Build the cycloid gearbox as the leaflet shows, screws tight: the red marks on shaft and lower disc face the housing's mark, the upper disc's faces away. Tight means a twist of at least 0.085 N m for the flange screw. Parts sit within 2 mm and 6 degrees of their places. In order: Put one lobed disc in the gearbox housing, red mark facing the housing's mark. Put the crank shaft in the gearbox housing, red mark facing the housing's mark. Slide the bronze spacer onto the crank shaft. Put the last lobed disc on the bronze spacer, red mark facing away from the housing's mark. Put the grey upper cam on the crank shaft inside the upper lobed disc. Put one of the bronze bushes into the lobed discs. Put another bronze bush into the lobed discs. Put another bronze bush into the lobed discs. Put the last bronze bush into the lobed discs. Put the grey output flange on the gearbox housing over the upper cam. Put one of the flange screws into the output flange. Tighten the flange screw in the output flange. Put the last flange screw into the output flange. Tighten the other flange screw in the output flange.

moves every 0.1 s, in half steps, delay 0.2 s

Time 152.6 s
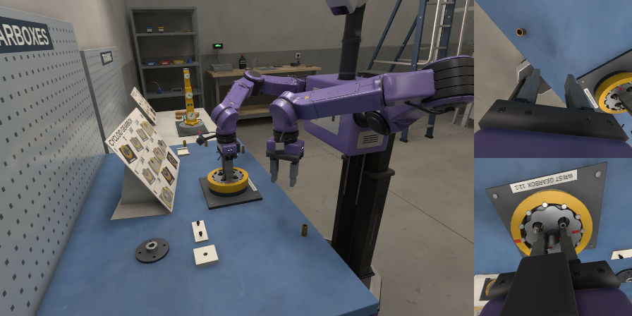C524 R488613467500600500528500404027e515544546 L532598425500600500413500549047e605524389

hold
hold
R499500502
R499480502 L511510481500500500489
R499442502 L529528444e544552472
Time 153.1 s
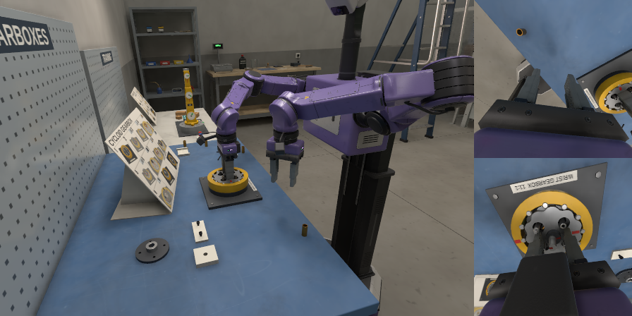C524 R488613468500600500528500404040e515544546 L532598425500600500413500549047e605524389

R500404500 L546548411e575588458
R503384497 L556560396e589624457
R505398522 L553560403e584630469
R507432569 L542550425e564616483
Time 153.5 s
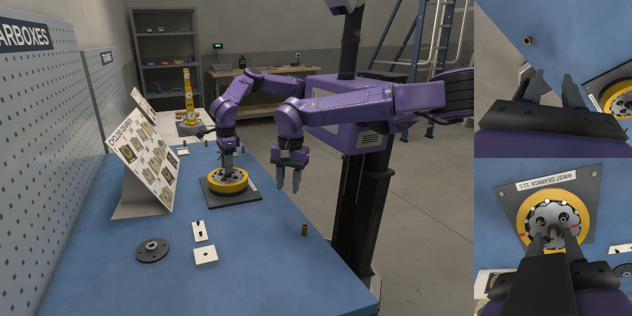C524 R488603468500600500528500404040e516537547 L537603415500600500413500549036e616537383

R509470620 L526534454
R511496648 L512516479
R513510658
R516516658 L501500498
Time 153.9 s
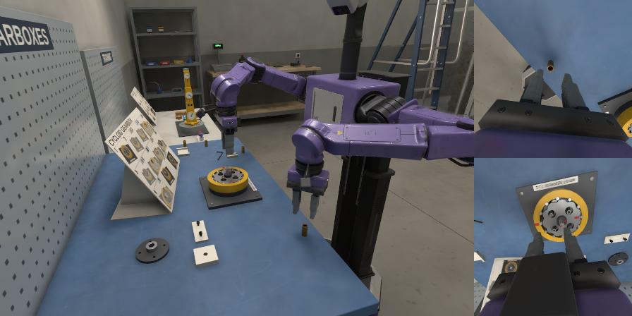C524 R489591480499600500528500404040e514530564 L544612402499600501413499549036e625553381

R518520656
R518520656
R516520658
R516520658
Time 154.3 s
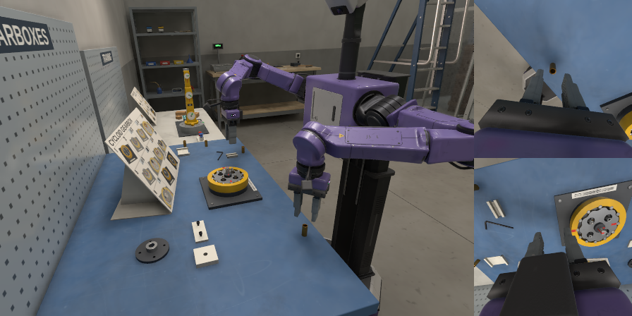C524 R492594508499600499528500404040e517530592 L544612402500600500413500549036e625553381

R516518652
R515516641
R514512619
R511510593
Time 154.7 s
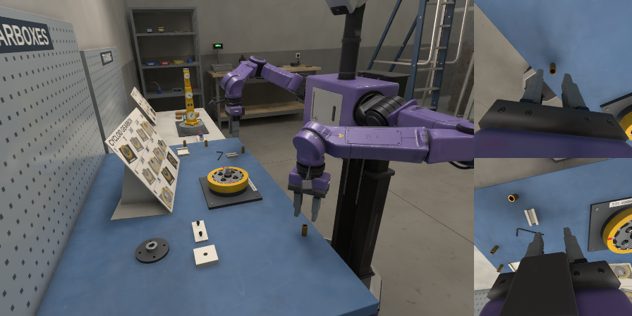C524 R494597535499600499528499404040e528534615 L544612402500600500413500549036e625553381

R508506562
R504504532
hold
hold
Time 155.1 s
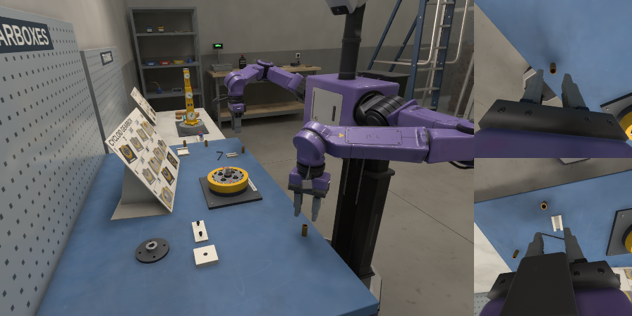C524 R496598550500600499528499404040e536539625 L544612402500600500413500549036e625553381

hold
R500500500
L500512500
L500534500500498500500
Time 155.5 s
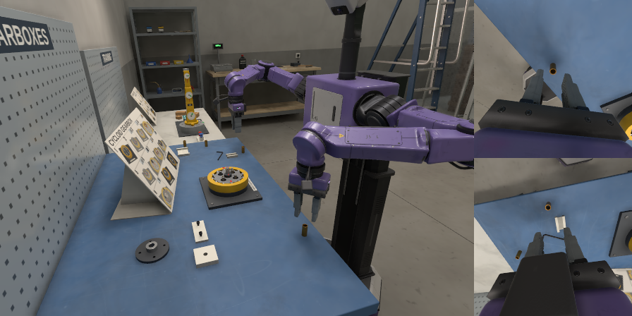C524 R496598551500600500528500404040e536539625 L544612402500600500413500549036e625553381

L500550500
L500552500
L500538500
L502520501500500500500
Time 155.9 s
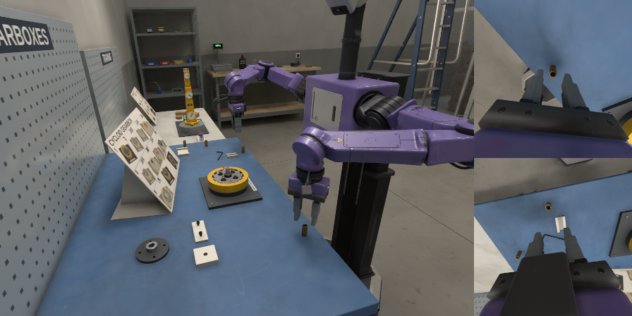C524 R496598551500600500528500404040e536539625 L544618402500600500412500548036e624553381

hold
hold
L500500500500500500464
hold
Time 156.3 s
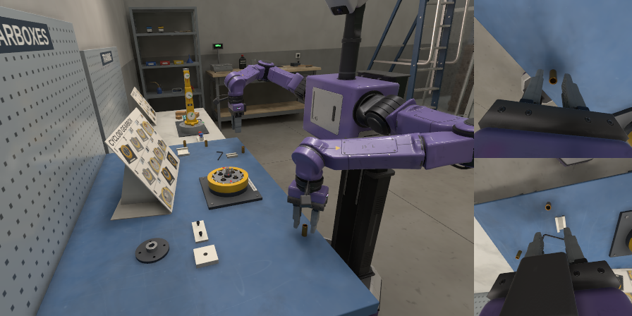C524 R496598551500600500528500404040e536539625 L544622402500600500412500548036e624553381

hold
hold
hold
hold
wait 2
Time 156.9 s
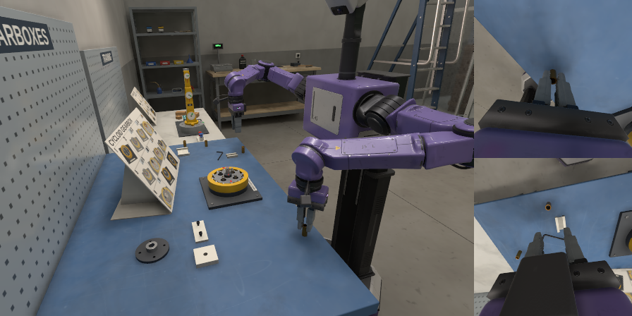C524 R496598551500600500528500404040e536539625 L544622402500600500412500548014e624553381

L499472502
L492446506
L464428533
L435434565
L407444592e371366532
Re499508502 L393454606e361390547
